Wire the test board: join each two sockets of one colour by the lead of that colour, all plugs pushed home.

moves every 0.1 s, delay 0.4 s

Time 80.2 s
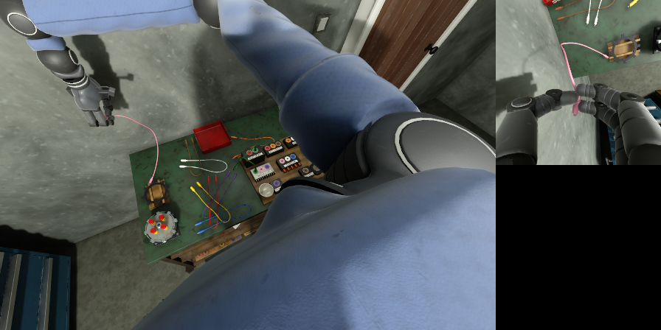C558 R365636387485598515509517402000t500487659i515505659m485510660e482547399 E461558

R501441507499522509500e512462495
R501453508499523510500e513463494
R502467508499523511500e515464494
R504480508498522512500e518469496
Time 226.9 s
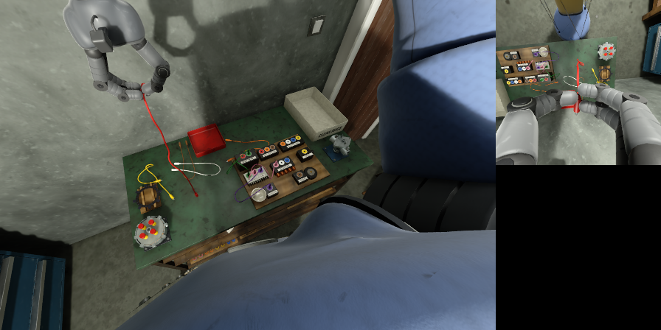C558 R441575342500600499404500473000t500488660i515508659m485512661e544470375 E476558

R497513502491519504500t500513491i500493496m500487494
R496505502491519503500e522535517
R491505503491519503500e517538516
R485512505491517502500i500493496
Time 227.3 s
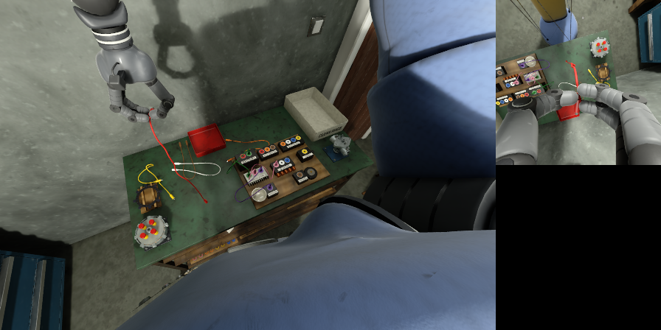C558 R435594345496600492401495491000t500488660i515508659m485512661e542485384 E476558

R483519505491516501500
R486521503491514501500
R495518503493511501500
R511515510495506502500t500512492i500494497m500488494
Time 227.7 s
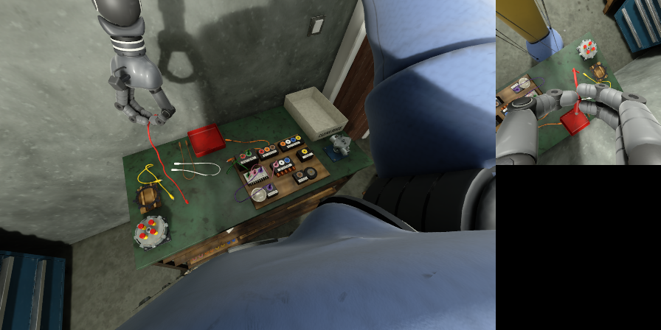C558 R432600347486597480403491524000t500488660i515507659m485512661e549499390 E476558

R525513518495502503500t500511493i500495497m500489495e542523505
R536515527494501505500t500510494i500496498m500490496e556525502
R541519533492502506500t500507496i500498499m500493497e563530499
R543521535490502507500e564534495
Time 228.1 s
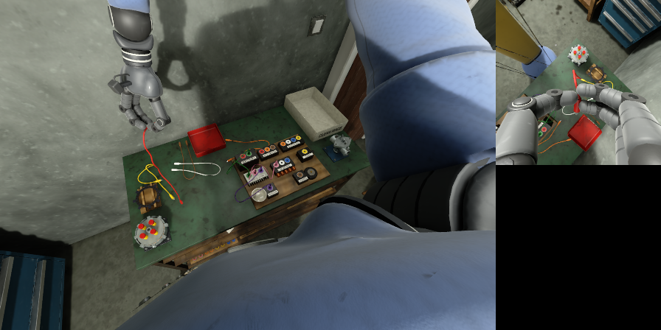C558 R427609349480594471411494545000t500488660i515506659m485512661e551512395 E476558

R542523534488502507500t500509494i500497498m500492496e563536493
R540525531487502508500t500508495i500497498e556536490
R540529529487502508500e550535488
R539534525487502508500e541535487
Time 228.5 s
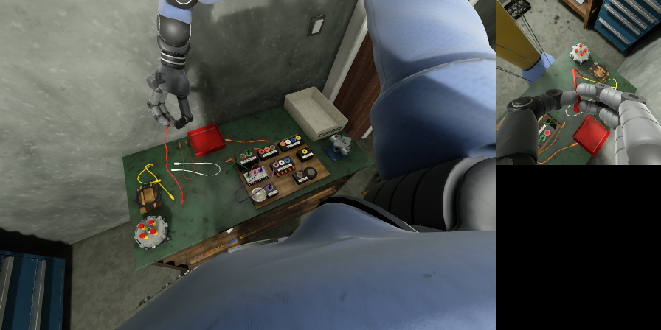C558 R439615359474590465412493548000t500488660i515507659m485512661e574523396 E476558

R538539521487502508500
R535544516487501508500
R532548512487501508500
R529550509487502507500e510535495
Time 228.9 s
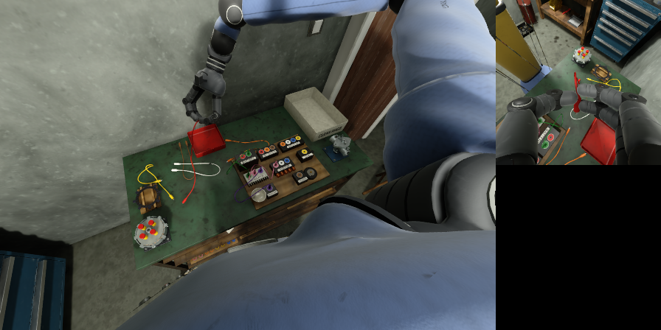C558 R459628375461576448415493552000t500487660i515507659m485512661e598539391 E476558

R528552506488502506500e503531498
R525552506489501506500
R523554507490501506500
R517553508492501504500
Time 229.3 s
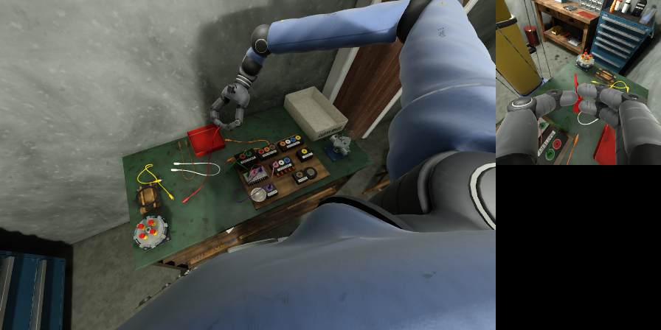C558 R474647383452558434417494555000t500487660i515507659m485512661e610555387 E476558

R513555507495500503500t500509494i500496498m500491496
R506548504498500502500t500511493i500495497m500490495e474523506
R503541501t500512492i500494496m500489494
R501530499501500499500t500513492i500493496m500488494
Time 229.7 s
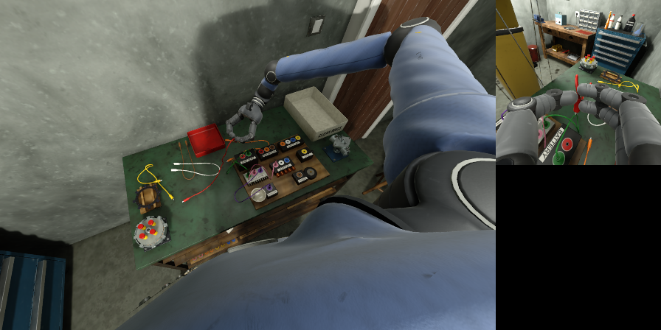C558 R485670387445540426419496558000t500487660i515507659m485512661e609570386 E476558

R500520498t500514491i500493496
R499509499
Rt500511493i500495497m500489495
Rt500507495i500498499m500492496
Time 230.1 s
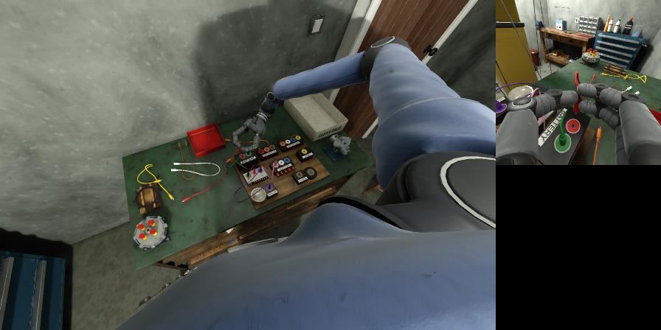C558 R489690389444533424419497558000t500488660i515507659m485512661e600581387 E476558

hold
hold
hold
hold
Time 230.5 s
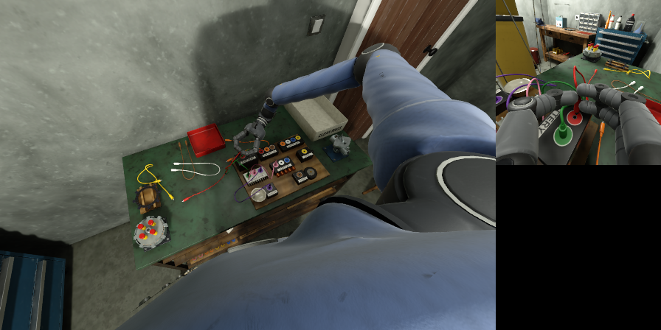C558 R490698389444534424419497558000t500488660i515506659m485512661e597584388 E476558

hold
hold
R500498499
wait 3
R501501499499501499500
R502503499499501498500
